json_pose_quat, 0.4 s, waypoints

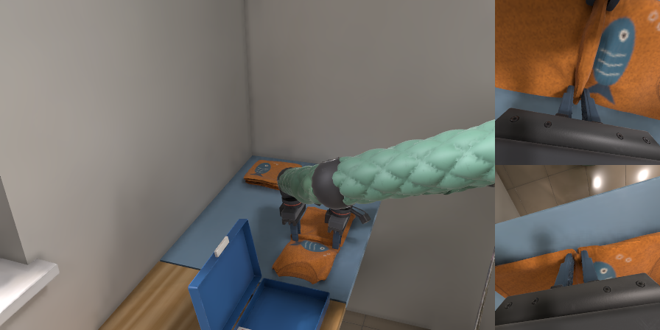R 554 -333 17, 7 -2 -100, 16 99 0, 16. L 692 -355 17, -9 1 -100, 16 99 0, 15. Base. Camera 448 1051 1008, 25 -86 -45, -97 -25 -5
{"right": {"position": [0.554, -0.333, 0.017], "rotation": [0.036, 0.078, 0.996, -0.005], "gripper": 0.016}, "left": {"position": [0.692, -0.355, 0.017], "rotation": [0.043, -0.079, -0.996, -0.003], "gripper": 0.015}, "base": [0.000, 0.000, 0.000]}

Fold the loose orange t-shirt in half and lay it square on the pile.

{"right": {"position": [0.555, -0.328, 0.014], "rotation": [0.036, 0.078, 0.996, -0.004], "gripper": 0.008}, "left": {"position": [0.692, -0.349, 0.014], "rotation": [0.044, -0.078, -0.996, -0.003], "gripper": 0.007}}
